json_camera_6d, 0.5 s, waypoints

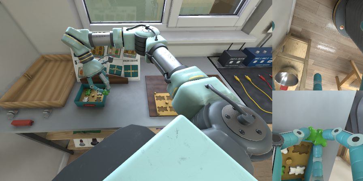R -154 -12 545, 36 78 50, -22 60 -77, 26, tips 0 -24 147, 15 9 145, -19 11 147. L -463 365 159, 0 64 77, 58 -63 52, 142, tips 0 82 147, 71 -41 147, -71 -41 147. Base. Head -37 50. Camera 525, 0 -64 -77
{"right": {"position": [-0.154, -0.012, 0.545], "rotation": [0.905, -0.171, -0.389, -0.219, 0.597, -0.772], "gripper": 0.026, "thumb": [0.000, -0.024, 0.147], "index": [0.015, 0.009, 0.145], "middle": [-0.019, 0.011, 0.147]}, "left": {"position": [-0.463, 0.365, 0.159], "rotation": [-0.816, -0.445, 0.369, 0.578, -0.628, 0.521], "gripper": 0.142, "thumb": [0.000, 0.082, 0.147], "index": [0.071, -0.041, 0.147], "middle": [-0.071, -0.041, 0.147]}, "base": [0.000, 0.000, 0.000], "head": [-0.652, 0.875]}

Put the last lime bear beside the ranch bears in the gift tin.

{"right": {"position": [-0.226, 0.007, 0.570], "rotation": [0.903, -0.307, -0.300, -0.071, 0.582, -0.810], "gripper": 0.011, "thumb": [0.000, -0.020, 0.145], "index": [0.015, 0.009, 0.145], "middle": [-0.016, 0.006, 0.146]}, "left": {"position": [-0.463, 0.365, 0.159], "rotation": [-0.816, -0.445, 0.369, 0.578, -0.628, 0.520], "gripper": 0.142, "thumb": [0.000, 0.082, 0.147], "index": [0.071, -0.041, 0.147], "middle": [-0.071, -0.041, 0.147]}, "base": [0.000, 0.000, 0.001], "head": [-0.651, 0.875]}
